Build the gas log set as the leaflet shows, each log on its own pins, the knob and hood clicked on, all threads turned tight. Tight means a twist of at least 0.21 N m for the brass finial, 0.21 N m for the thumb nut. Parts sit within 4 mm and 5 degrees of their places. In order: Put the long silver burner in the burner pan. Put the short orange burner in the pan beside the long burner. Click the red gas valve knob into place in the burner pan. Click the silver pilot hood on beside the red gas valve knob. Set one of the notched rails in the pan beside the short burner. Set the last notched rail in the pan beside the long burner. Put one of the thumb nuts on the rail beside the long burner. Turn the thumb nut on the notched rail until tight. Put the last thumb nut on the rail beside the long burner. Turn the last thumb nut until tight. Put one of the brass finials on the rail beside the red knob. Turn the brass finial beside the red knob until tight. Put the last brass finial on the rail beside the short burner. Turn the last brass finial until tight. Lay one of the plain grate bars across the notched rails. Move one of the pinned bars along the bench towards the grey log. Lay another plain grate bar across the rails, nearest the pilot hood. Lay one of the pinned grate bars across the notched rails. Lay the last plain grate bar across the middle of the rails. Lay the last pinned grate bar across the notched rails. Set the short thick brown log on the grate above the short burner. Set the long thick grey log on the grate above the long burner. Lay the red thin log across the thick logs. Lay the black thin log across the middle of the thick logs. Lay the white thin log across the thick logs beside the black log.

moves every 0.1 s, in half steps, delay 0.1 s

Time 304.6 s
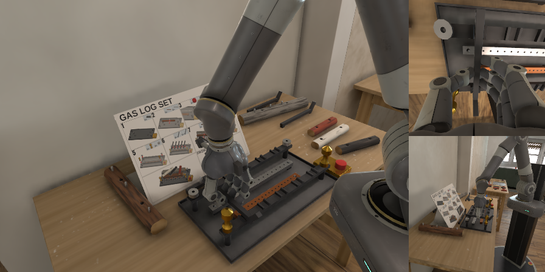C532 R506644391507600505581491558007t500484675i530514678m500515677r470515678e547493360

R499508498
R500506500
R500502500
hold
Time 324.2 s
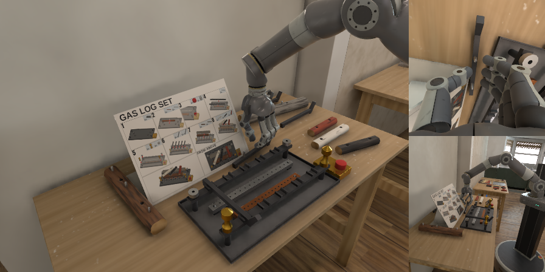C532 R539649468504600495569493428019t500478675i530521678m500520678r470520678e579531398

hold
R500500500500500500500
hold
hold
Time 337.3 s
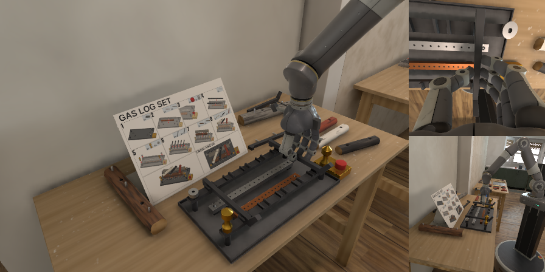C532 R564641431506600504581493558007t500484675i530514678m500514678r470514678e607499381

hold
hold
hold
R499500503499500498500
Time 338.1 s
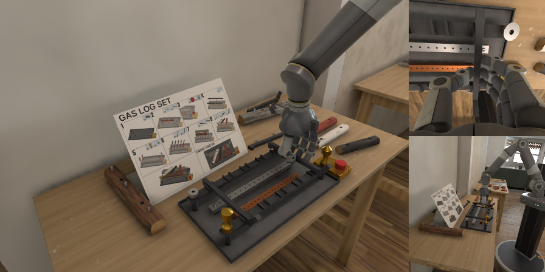C532 R563643432508600503581492559007t500484675i530514678m500514678r470514678e604501383

R500508500502500499500t500537478r500477489
R502508499
R500508500500500500500
R500506500
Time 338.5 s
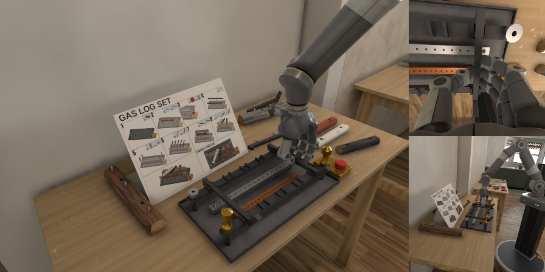C532 R563646432508600504581491559007t500484675i530514678m500514678r470514678e603502384

hold
hold
hold
hold
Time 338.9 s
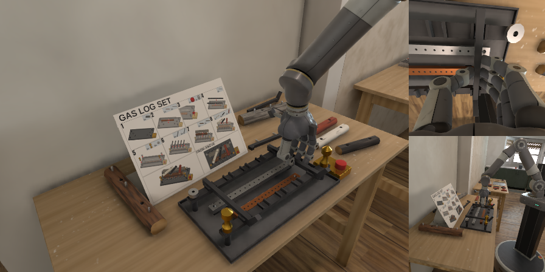C532 R563646432508600504581491559007t500484675i530514678m500514678r470514678e603502384

Rt500525488i500485494m500486494r500485494
Rt500506498i500496499m500496499r500496499
Rt500499500i500501500m500501500r500501500
Rt500498500i500502500m500502500r500502500
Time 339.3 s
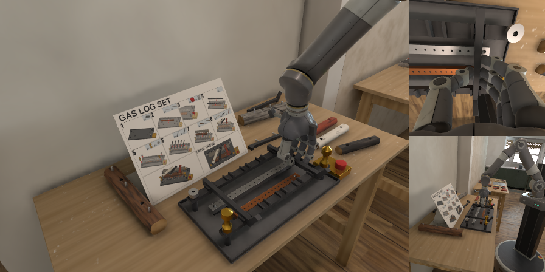C532 R563646432508600504581491558010t500482676i530515678m500515678r470515679e603502384

R500498500t500497499i500504499m500503499r500503499
Rm500503499r500503499
Rt500498499i500503500m500503500
Rt500499500r500503500
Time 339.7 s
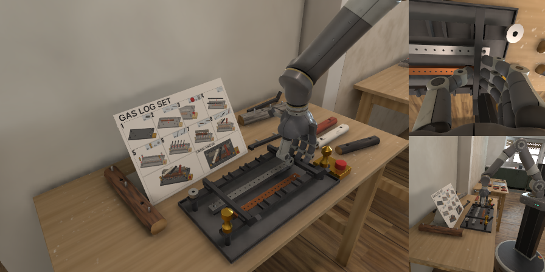C532 R563646432508600504581491559015t500480675i530518677m500518677r470518678e603502384

R500492500
R500480500t500499500i500501500m500501500
R500462500t500499500
R500444500t500499500
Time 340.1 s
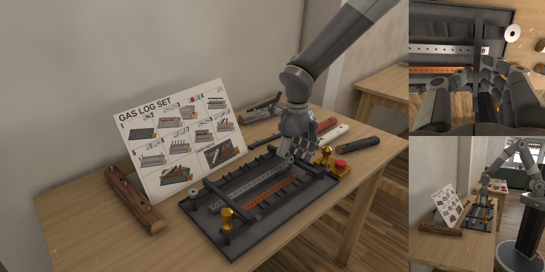C532 R563641432508600504581491558018t500478675i530520678m500520678r470520678e605500381

R500434500t500499500
R500434500t500499500
R500446500t500499500
R500464500t500500501
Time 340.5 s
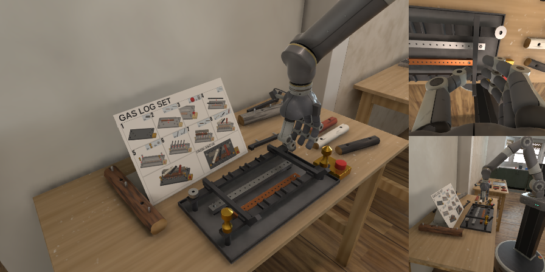C532 R563627432508600504581491558019t500478675i530520678m500520678r470520678e610495375

R500482500
hold
hold
R500500500
hold
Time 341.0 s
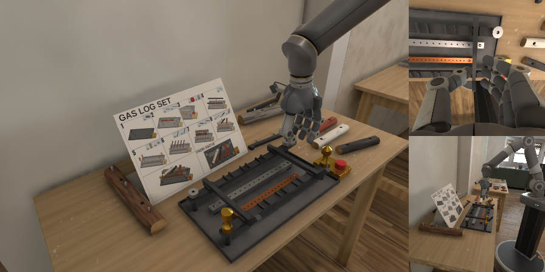C532 R563625432508600504581491559019t500478676i530520678m500520678r470520678e611494374

Rt500499500i500502501m500501501r500501501
Rt500488504i500519505m500512504r500519505
Rt500464508i500555504m500536507r500555504
Rt500447504i500584489m500557502r500584489
Rt500442497i500577480m500557496r500576480
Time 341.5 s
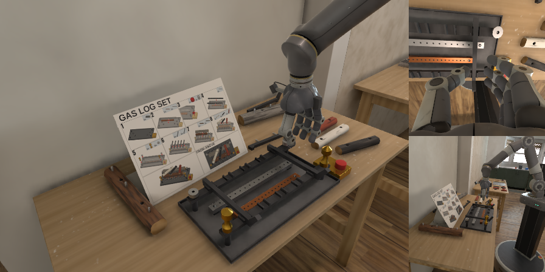C532 R563625432508600504581491559060t500459682i530554684m500542684r470554684e611494374

Rt500460493i500546481m500538493r500546481
Rt500475493i500520488r500520488
Ri500514489r500513490
Ri500510492r500510492
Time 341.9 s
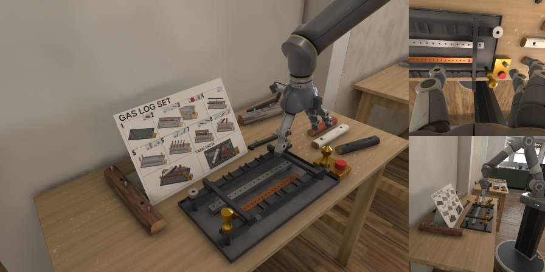C532 R563625432508600504581491558152t500411678i530616664m500589678r470616664e611494374

B500500499
B500500492
B500500480
B500500467
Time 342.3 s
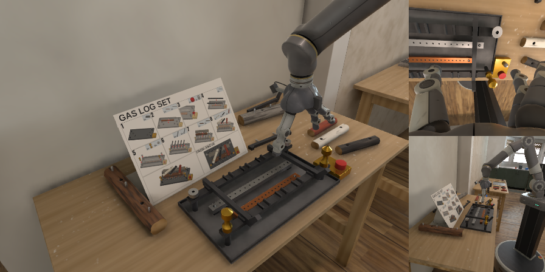C532 R565625433508600504582491557152t500407676i530624657m500590678r470624657e612494375

R503500501 B500500456
R503500501 B500500446
B500500437
R501500502 B500500431
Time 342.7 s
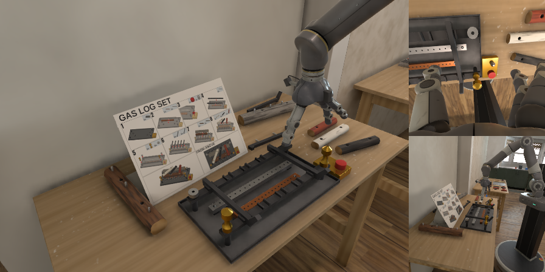C532 R580625445509600502589491545152t500407676i530624657m500590678r470624657e618494381

B500500428
B500500427
B500500428
B500500431
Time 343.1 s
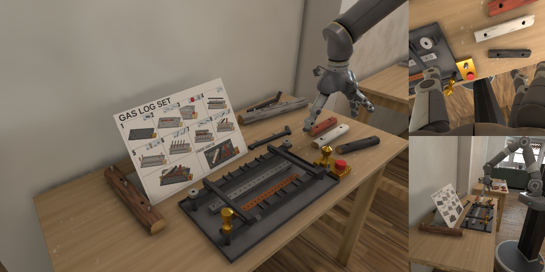C532 R606625459509600500597491524152t500407676i530624657m500590678r470624657e629494388

B500500437
B500500445
B500500454
B500500465
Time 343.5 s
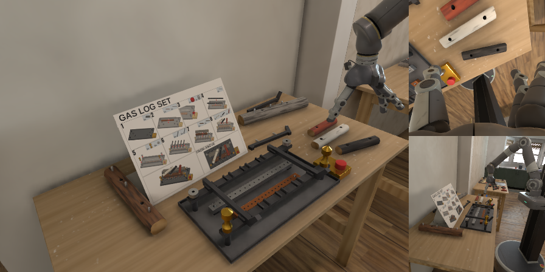C532 R629625466509600499599491505152t500407676i530624657m500590678r470624657e638494391

B500500478
R497500499 B500500491
hold
hold
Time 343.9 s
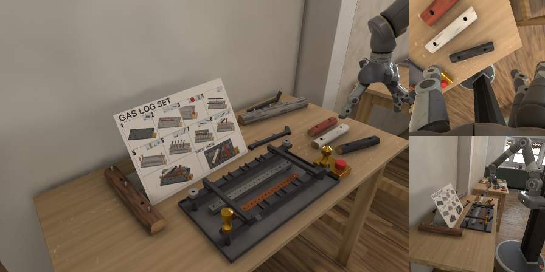C532 R636625467509600498600491499152t500407676i530624657m500590678r470624657e640494392

hold
hold
R492504506498488501500t500508500m500492500
R483508511496474502500t500513500m500488500
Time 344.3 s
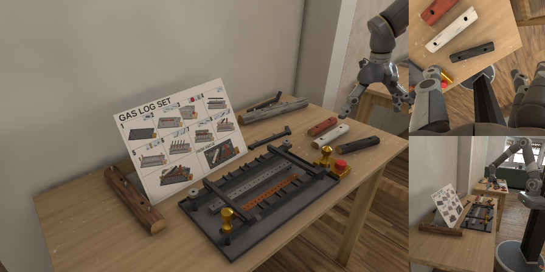C532 R635625467508600498600492503152t500409676i530624657m500588678r470624657e640494393

R472514522496456502500m500488500
R458518530495438504500t500509499m500489499
R447524539492420506500t500507500m500489500
R439528545492406506500t500507500m500489500
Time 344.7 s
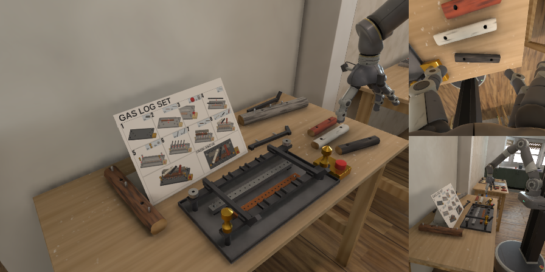C532 R627629474507600497587495548127t500422676i530624657m500572678r470624657e640499401

R436530548492398508500t500507500m500488500e510544561
R434530549493396509500t500507499m500488500
R434530549493396509500t500508499m500488500
R432532550493396509500t500508500m500488500
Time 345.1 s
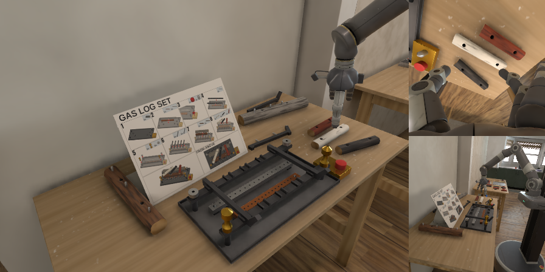C532 R612636485505600495526504597104t500430676i530624657m500558678r470624657e641510414

R433530547493398509500t500509500m500488499
R435530546494400511500t500509500m500488494e500566556
R439528545496404512500t500510500m500488488e502568553
R442528543498408512500t500510500m500487484e499570550
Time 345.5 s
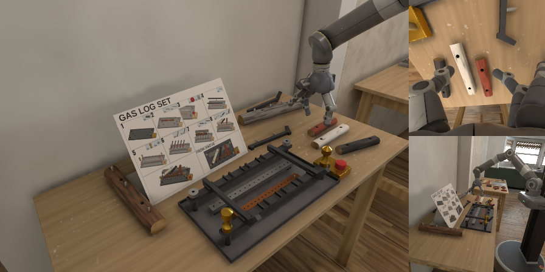C532 R597643495502600492450508586079t500440676i530624657m500542672r470624657e640525427

R442526543498412512500t500510500m500489488
R444526543498414512500t500510499m500490494
R445528540498416510500t500511492m500491498
R454530534499426509500t500512487m500494499
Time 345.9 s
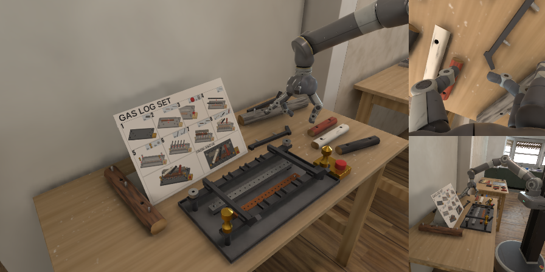C532 R585649504501599490407504536054t500452674i530624657m500528661r470624657e635541436

R461528527499440509500t500512483m500495499
R473522520500460506500t500512488
R486514512502476504500t500509493m500498500
R493506505t500507498
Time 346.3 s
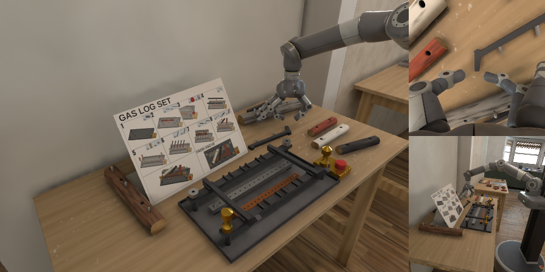C532 R578654509500599489400500502034t500467658i530624657m500524660r470624657e630551439

Rt500505500
Rt500505501
Rt500504501
hold
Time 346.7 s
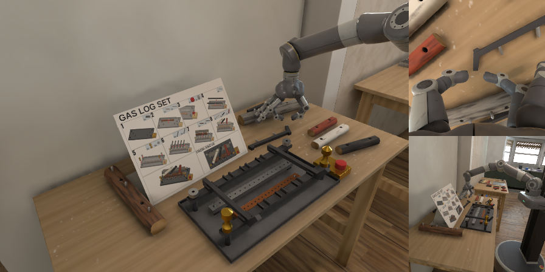C532 R578654509499599489400500502027t500473658i530624657m500524660r470624657e630551439

hold
hold
R502500499
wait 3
R498514496
R499530492
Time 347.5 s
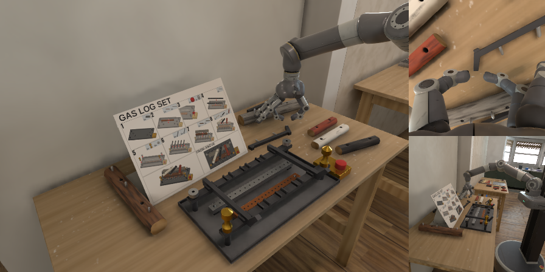C532 R578654509499599489400500502026t500474658i530624657m500524660r470624657e630551439

R499536492499498498500
R500532496
R501528497
R501524497e508514503
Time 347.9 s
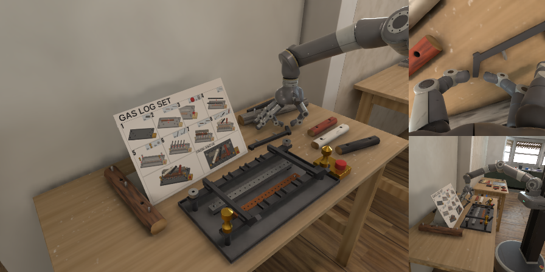C532 R578662507500599489400500501026t500474658i530624657m500524660r470624657e629554440

R501514497
hold
hold
hold
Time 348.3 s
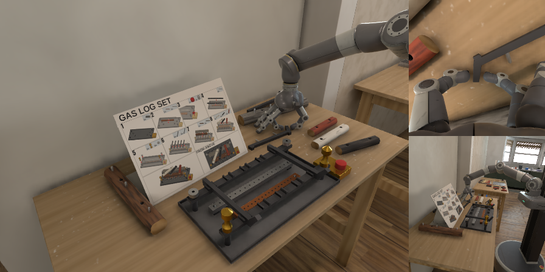C532 R578665507500599489400500501026t500474658i530624657m500524660r470624657e630556441

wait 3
R500502500
hold
R500504500
hold
